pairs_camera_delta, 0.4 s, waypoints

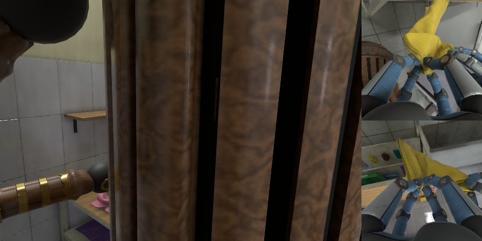R -1 330 838, -55 76 34, -84 -51 -20, 2, tips 0 -9 179, 15 0 180, 0 12 179, -15 0 179. L -108 339 742, 35 67 65, -13 -65 75, 3, tips 0 13 177, 14 1 177, -1 -9 178, -15 2 179. Base. Camera 592, 3 -98 -17

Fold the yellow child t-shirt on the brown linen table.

R: position x=-1 y=+0 z=-1 rotation rx=-0.7 ry=-0.5 rz=-0.2 grip=-2 thumb thumb_x=+0 thumb_y=+26 thumb_z=-18 index index_x=-36 index_y=+0 index_z=-26 middle middle_x=+0 middle_y=-34 middle_z=-26 ring ring_x=+35 ring_y=-1 ring_z=-25 | L: position x=+0 y=-1 z=-5 rotation rx=-1.0 ry=+0.1 rz=+0.1 grip=-3 thumb thumb_x=+0 thumb_y=-21 thumb_z=-14 index index_x=-32 index_y=-1 index_z=-24 middle middle_x=+1 middle_y=+34 middle_z=-27 ring ring_x=+33 ring_y=-2 ring_z=-25 | base forward=-8 left=+11 turn_left=+0.0
